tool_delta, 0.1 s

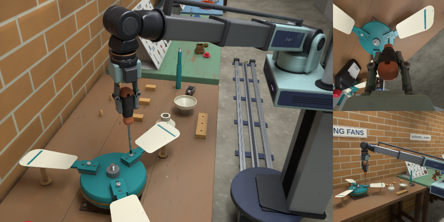R -100 444 717, 0 100 0, 88 0 47, 34. Base. Camera 1601, 1 54 84, 100 -2 0

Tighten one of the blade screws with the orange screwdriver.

R499498503500500444491 B500500500
